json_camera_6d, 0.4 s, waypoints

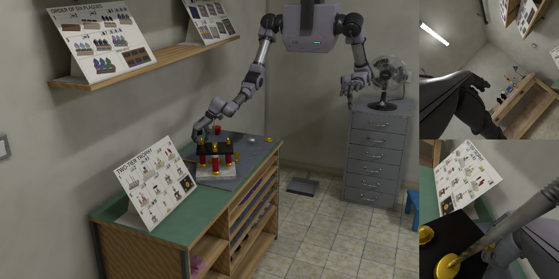R -42 13 2057, 5 92 38, -97 13 -19, 20, tips 13 30 124, 22 65 125, 5 64 125, -11 40 62, -27 38 57. L 640 -181 1803, -28 88 -38, 51 48 72, 96, tips 15 12 123, 26 -105 124, 5 -106 125, -16 -106 122, -40 -102 103. Base. Camera 975, -4 -92 -38
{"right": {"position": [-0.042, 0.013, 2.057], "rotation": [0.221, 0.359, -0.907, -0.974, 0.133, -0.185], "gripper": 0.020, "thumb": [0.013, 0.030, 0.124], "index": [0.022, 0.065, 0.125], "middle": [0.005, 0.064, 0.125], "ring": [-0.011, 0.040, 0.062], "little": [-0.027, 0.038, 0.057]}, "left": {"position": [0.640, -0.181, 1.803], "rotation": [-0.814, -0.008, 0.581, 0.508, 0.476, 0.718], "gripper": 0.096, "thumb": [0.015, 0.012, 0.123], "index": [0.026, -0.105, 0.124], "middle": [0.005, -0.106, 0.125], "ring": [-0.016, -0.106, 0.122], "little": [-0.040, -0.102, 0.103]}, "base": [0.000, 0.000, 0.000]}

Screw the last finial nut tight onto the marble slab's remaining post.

{"right": {"position": [-0.042, 0.013, 2.055], "rotation": [0.638, 0.266, -0.723, -0.769, 0.282, -0.574], "gripper": 0.023, "thumb": [0.013, 0.029, 0.124], "index": [0.022, 0.068, 0.125], "middle": [0.005, 0.065, 0.125], "ring": [-0.011, 0.040, 0.063], "little": [-0.027, 0.038, 0.058]}, "left": {"position": [0.640, -0.181, 1.803], "rotation": [-0.813, -0.010, 0.582, 0.508, 0.476, 0.718], "gripper": 0.096, "thumb": [0.015, 0.012, 0.123], "index": [0.026, -0.105, 0.124], "middle": [0.005, -0.106, 0.125], "ring": [-0.016, -0.106, 0.122], "little": [-0.040, -0.102, 0.103]}, "base": [0.000, 0.000, 0.000]}
